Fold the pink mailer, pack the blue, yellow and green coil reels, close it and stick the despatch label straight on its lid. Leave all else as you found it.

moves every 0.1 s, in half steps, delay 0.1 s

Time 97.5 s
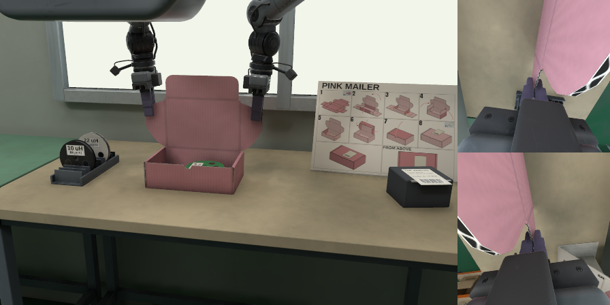C517 R522565550492600502520500598006e560465490 L442565566509600498480500402007e384460528

R490500477500560500500 L501500475500438500500
R485500473500570500500 L503500471499432502500
R482500476500568500500 L506500472497432501500
R479500481498566499500e505514493 L510500474499432502500
R477500482498568499500e498510499 L512500475499434502500
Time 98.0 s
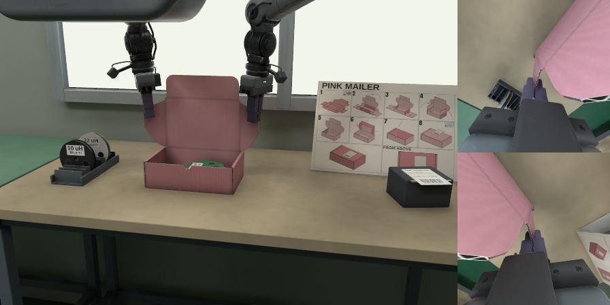C517 R519565544494600506568500573006e565469486 L443565560508600503534500406007e379462527

R474500484498568499500e496512500 L516500474499432502500
R472500485500570500500e493518502 L520500476500430500500
R469502486502572501500e490520503 L522502476501430498500
R468504488506570500500e487518506 L524504477506430496500
R469508486515566499500 L523508475513432494500
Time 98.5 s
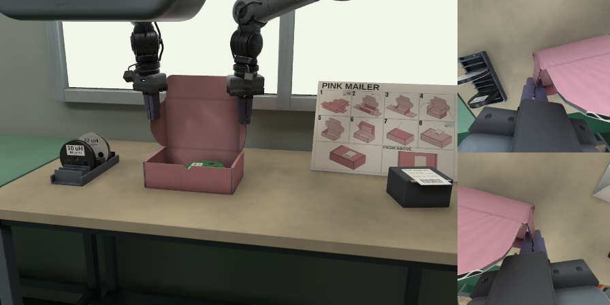C517 R512565540499600510599499516006e564473486 L448565553505599509584501447007e380467527

R469512481523562500500 L520512471521438491500
R473520477534548500500 L513520466529452486500e493524495
R479528471544532498500 L507528464541468484500
R483540466554516493500 L500540461551484483500
R487544461557504490519 L496544460555494485500
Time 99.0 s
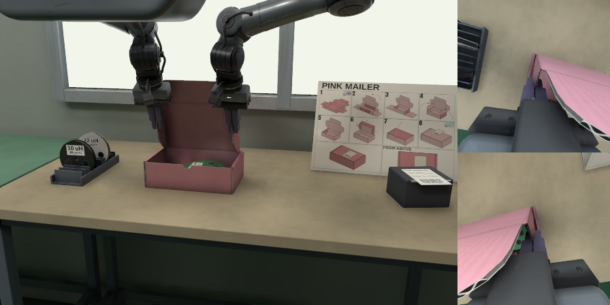C517 R505571533511589545596503471006e566484482 L451571544508589546599497489007e379477525

R494530470536496490500e520538471 L494528470536500490500
R503512486511492494500e514514482 L499510487
R504502501501492496500e510500491 L500500504
R503496499499496497520
R500472477498492495500e514520475
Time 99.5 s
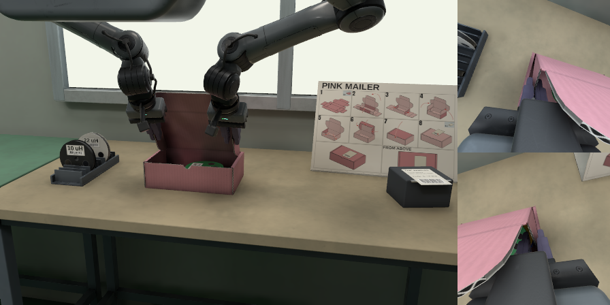C517 R505575529513580559597502475025e568488478 L451575540511580558599494489006e378482524

R505448459497484492508e526532454
R533456464493474484500e547500456
R558476482493462478509e562450457
R562488494496452477500e570422452
R551494496501448481510e566426440
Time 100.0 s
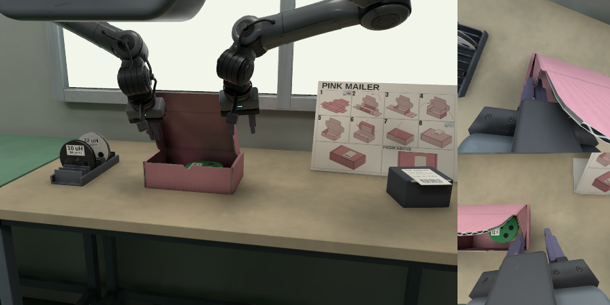C517 R515566522508581558599487505043e582483466 L451575540511580559599495489006e378482524

R530496501509452488500e555448436
R509498505515454495500
R496498509518456498510
R495498509522450500500
R496496509527438497509e525506437
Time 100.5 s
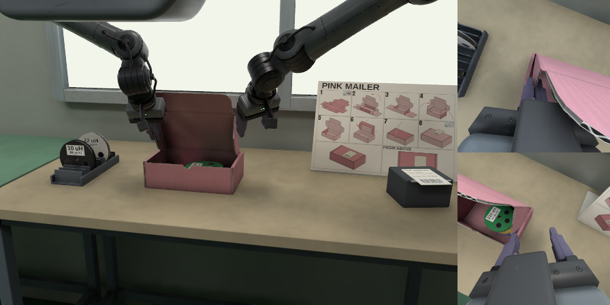C517 R518565523485573567587477544064e592475451 L451575540511580558599495489006e378482524

R496496509530432499500e522514433
R495498507530430499510e514508452
R494498504529430498500
R494498504529432498509
R492502503529434498500
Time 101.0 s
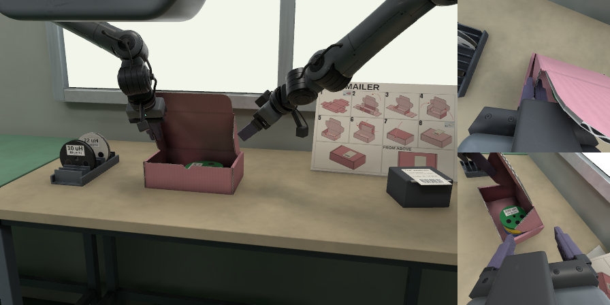C517 R517564525443555561544458579092e596476442 L451575540511580559599495489006e378482524

R485508505526438499500
R467520517517456500500
R446534535506480500500e464528570
R436540537e459536568
R442538533500500500460
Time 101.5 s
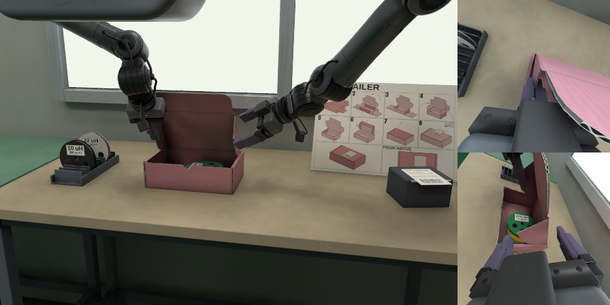C517 R506571531425548546517447583092e588482456 L451575540511580559599495488006e379482524

R463524522501502498460
R486508509501502498460
R501500503500502500460
R503502499498500499460
R503502499498500499490
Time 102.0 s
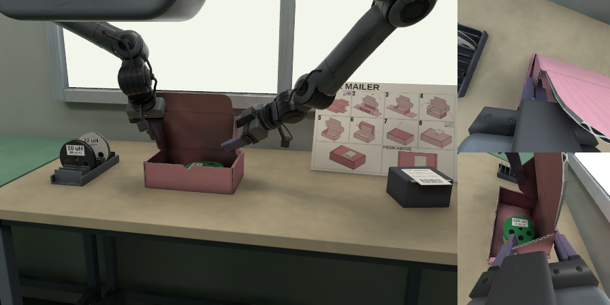C517 R501574534426548547517446583071e585485460 L451575540511580559599495488006e379482524

R503502499498500499490
R503502499498500499490
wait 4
L497500501503504503520
L496500500502508505500e493502497
hold
L497496497502502501500
L489470479501506503500e475516486
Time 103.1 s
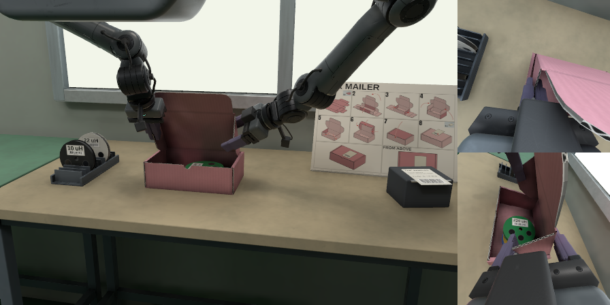C517 R501574534426548546517446583071e585485460 L450575540511580559599498484012e377482524

L480442464500512506511e453530477
L458440481497520514500e441500481
R501504496503502499500 L446448507495530519504
R498512493514500497500 L458448507491538522500
R499520487524500494500 L479444494489542522507
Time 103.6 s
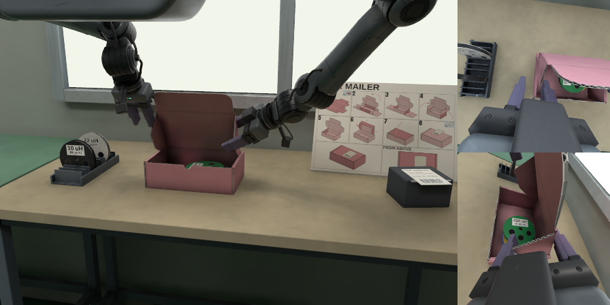C517 R501574534426548547517446582071e585485459 L442563537512583555595506469034e364481520

R498526482529500492500 L496432483489552524500
R498526484529498492500 L504422478487562527504e498412512
R498518489518498492500 L510430480490558526500e518392520
L520450486491550524503e538410519
L557480492494552526500e582434527
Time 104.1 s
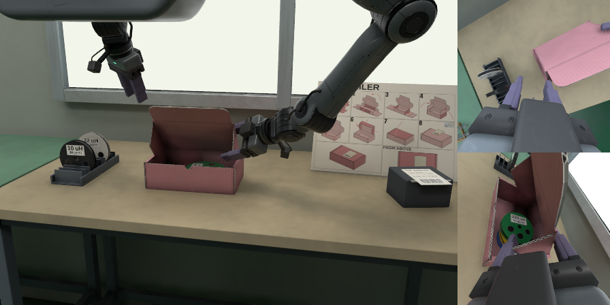C517 R501579531428538558516428568071e584493456 L441543533516591538562521424048e363456522

R501504498 L596504501497560529503e622458534
L616516504498566532500e641482529
L616516504498566532503e642494516
L606514503498560527500e627496504
L589516498498552521500e612498494
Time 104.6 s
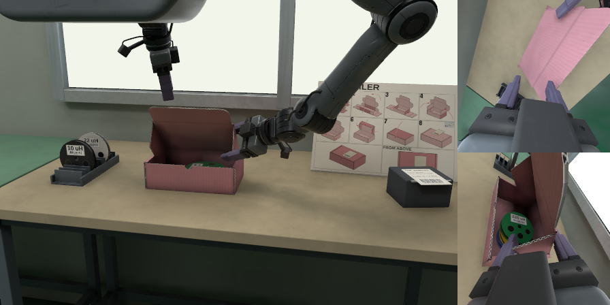C517 R501579531428538558516428568071e584493456 L467545533508596528503527404054e399450529

L553524486501532513500e571508493
L516534474502514507500
L496542471
L495546474
L496554483
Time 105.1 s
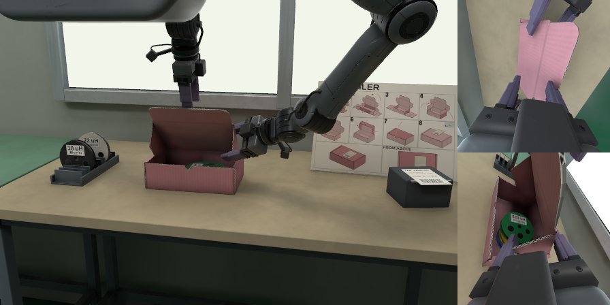C517 R501579531428538558516428567071e584493456 L476553529505597526480526406054e410455528

L498560495501498498493
R501502498497498497500 L501560509
L502554518
L502534518503500499500
hold
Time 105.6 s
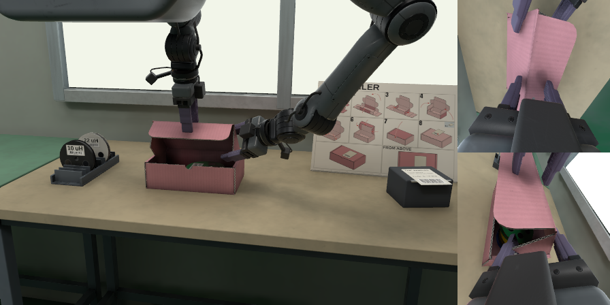C517 R501579531428538559516427567071e584493456 L476566528505597525481525405048e411463528

hold
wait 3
R499502497497498497513
hold
hold
hold
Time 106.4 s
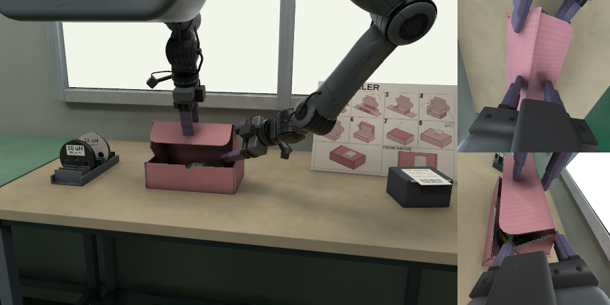C517 R501579531428538558516427567071e584493456 L476567529505597525480526405047e411464528

hold
hold
R518490488
R549474463497502501500
R561472466483510506491
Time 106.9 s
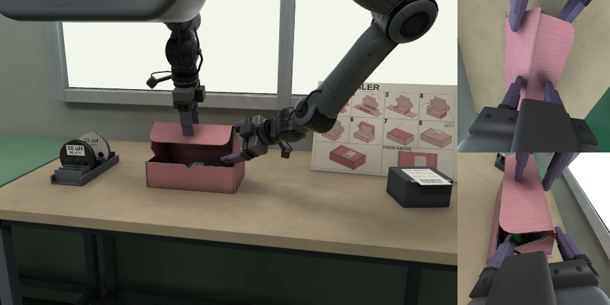C517 R503578529428540558515428568084e587489452 L476567529505597525480526405047e411464528

R543488500463524512500
R523500535450536517481
R516506543443540521500
R518508541441542520471 L499502502
R518508543441544520500
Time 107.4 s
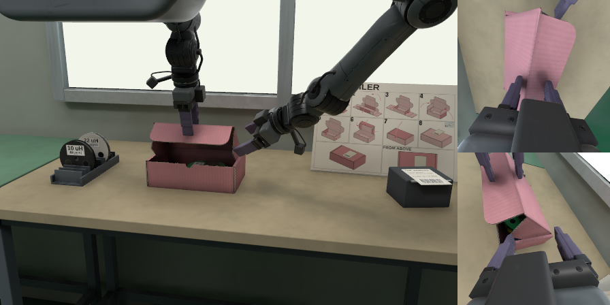C517 R512576531437552558540458582076e590485450 L476567529505597525480526405047e411464528

R516510543439544519484
R516508541438544521500
R517506539438544521490
R515508538438542521500
R515506540439542519490e465494557
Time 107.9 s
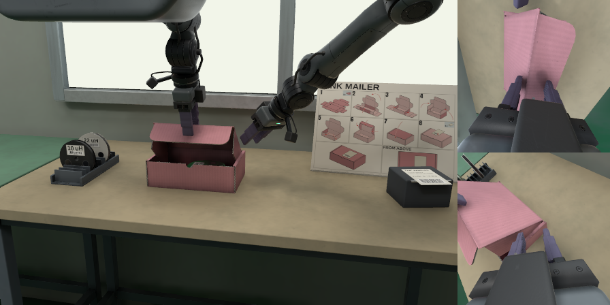C517 R517578542447572545575514565035e586484458 L476568529505597526480526406047e411464528

R513506537439544519500e460496559
R513504537439544519491e453502561
R513506537438544521500e443506564
R503506536444538517494 Le504492500
R488510532455530510500
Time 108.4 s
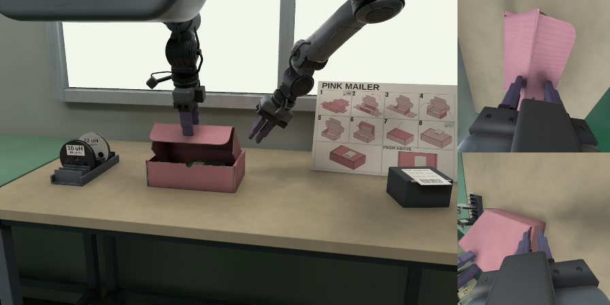C517 R521580554445582519584555504010e570484478 L476568529505597525480526405047e411464528

R456520530470522499500
R420536529484510485500
R394546530493502478490
R387548531497500475500
R404542521496500477500
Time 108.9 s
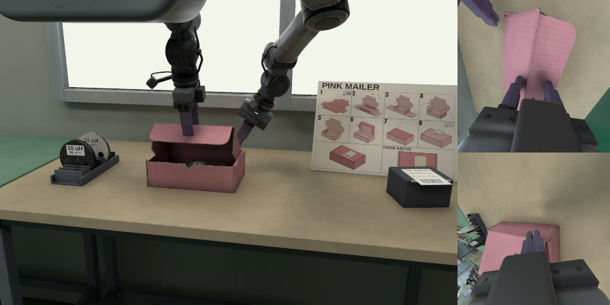C517 R505587561452587509586549482000e550488490 L476568529505597526480526405047e411463527

R427530506498498484500
R458522488499500491500
R479514471
R488510465e533500491 L503510503
L503526510
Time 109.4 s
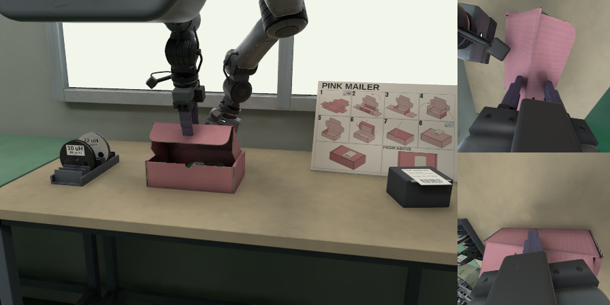C517 R488594561464593508591537481000e535492493 L476568529505597525480526405048e411463527

L501536513502500501503
R499502491498498499500 L500542511
R499502491 L500542506502500501509
L499542504
L500542500503500499512
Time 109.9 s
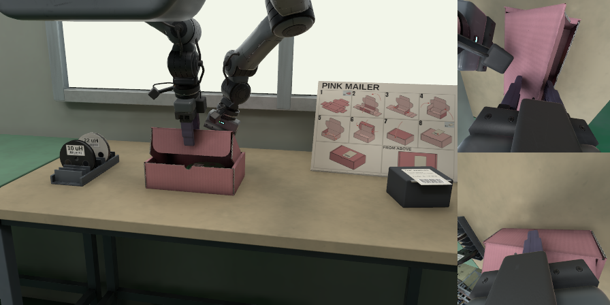C517 R488595559465593508591536481000e536491493 L477576531505597525480526405052e413469527

L499542497
L498536493496498500513
L498524489489498502500
L497510490484500502514
L496508488481500504500
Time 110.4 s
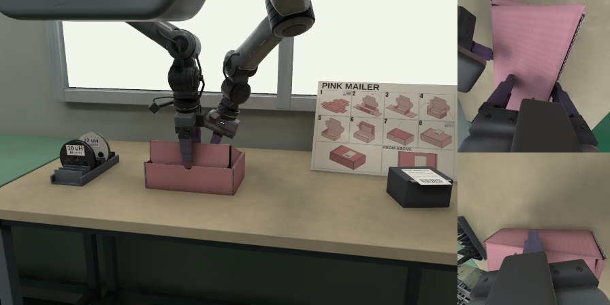C517 R488595559465593508591536481000e536491493 L476584529504597522480522404086e413475526

L496510488486500503500
L497522486
L497530486
L497530490
L498526493
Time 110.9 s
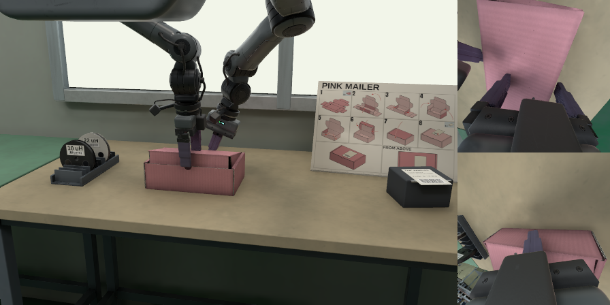C517 R488595559464593507591537482000e536491493 L476588527503599515480515403093e414478525

L498522495
L500516496
hold
hold
R509462505501500498500 L499476497e500476506
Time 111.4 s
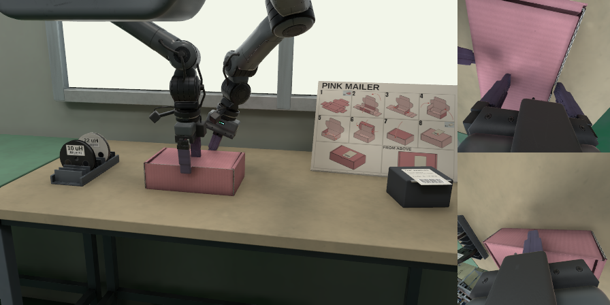C517 R488595559464593507591537482000e536491493 L476592527503599515480515403092e414480524

R522426511503500497510 L496446499496500500481
R546426503508502490500 L494432515496500500500
R568448479511504483521 L488436525493500502460
R586466456515504478500e602466458 L481442531490500503460
R602472447520504476532e606464447 L479444537490500503460
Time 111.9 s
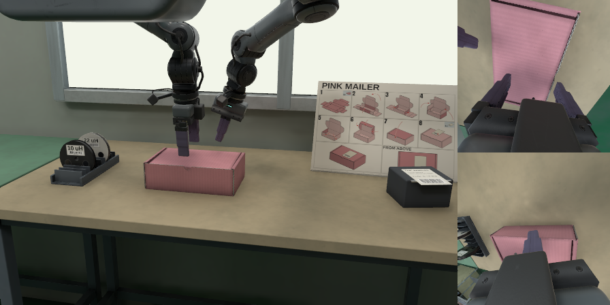C517 R497581558472595513594530482000e551483491 L474579529503599512480512403084e410471527

R608474443521504474500e599466440 L478446541490500503460
R609476441519504473523e585472436 L478448539490500503460
R606476442519504473500e575472435 L478448541490500503460
R606476442519504473507e571474429 L481452538491500501500
R605480440520496471500e567478421 L487470523
